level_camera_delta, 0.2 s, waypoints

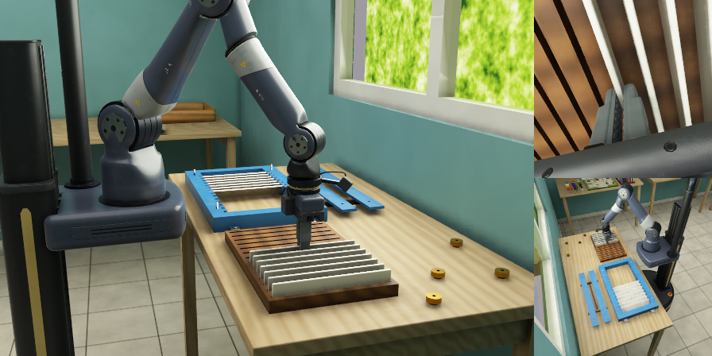R 74 427 1107, 0 100 0, 27 0 -96, 5. Base. Camera 448, 0 24 97, 100 0 0

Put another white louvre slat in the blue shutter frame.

R500492501500500500495 B500500500
